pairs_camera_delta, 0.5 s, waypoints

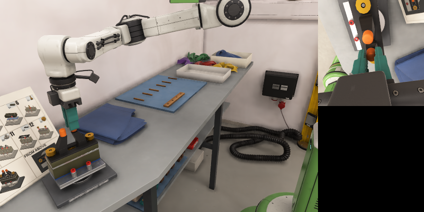R -265 55 711, 3 91 42, -65 -30 70, 17. Base. Camera 1397, -3 -91 -42

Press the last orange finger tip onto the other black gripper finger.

position x=+1 y=+5 z=+3 rotation rx=+0.3 ry=+0.2 rz=-0.2 grip=-17 | base forward=-1 left=+0 turn_left=+0.0
